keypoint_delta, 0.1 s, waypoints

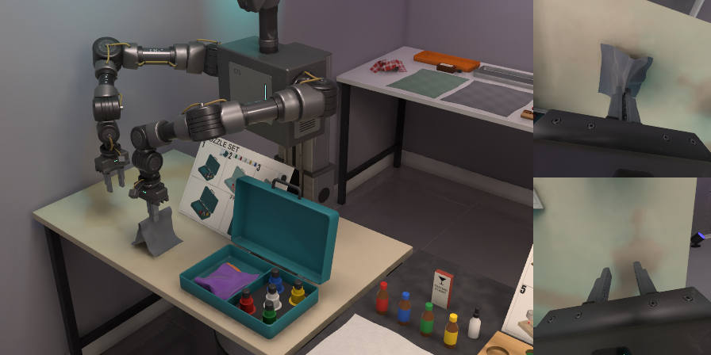R -541 1107 2029, 0 100 0, -66 0 -75, 40. L -383 1127 1848, 0 100 1, -77 0 64, 3. Base. Camera 1230, -1 47 88, 100 2 0

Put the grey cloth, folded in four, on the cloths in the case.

R500500500 L508460496495499501502499495 B500500501
